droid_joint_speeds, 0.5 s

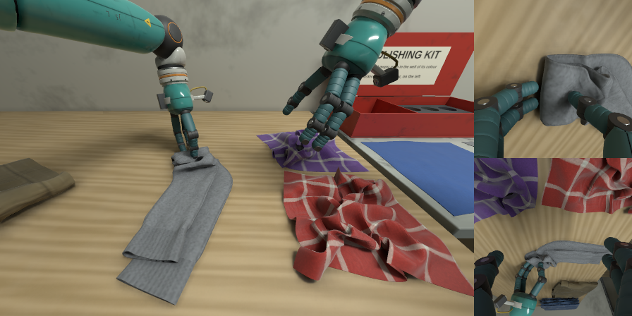R joints 62 49 -39 96 90 -84 -129, 484 -110 948, -1 47 -88, -100 0 1, 125, tips 0 -72 146, 12 71 146, -12 71 147. L joints 85 27 -74 41 -80 88 -120, 556 113 846, -25 -14 -96, -82 -50 28, 37, tips 0 28 146, 12 -26 146, -12 -26 147. Torso joints 480. Base. Head 0 33. Camera 197 0 1055, 84 0 -54, 0 -100 0

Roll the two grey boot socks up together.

[0.00, 0.00, 0.00, 0.00, 0.00, 0.00, 0.00, 0.01, 0.000, 0.000, 0.000, 0.000, 0.000, 0.000, 0.000, 0.000, 0.000, 0.00, -0.03, 0.01, -0.06, 0.03, 0.04, -0.04, 0.79, 0.000, -0.011, 0.001, 0.000, 0.009, 0.000, 0.000, 0.010, 0.000, 0.000, 0.000, 0.000, 0.000, 0.00, 0.00]
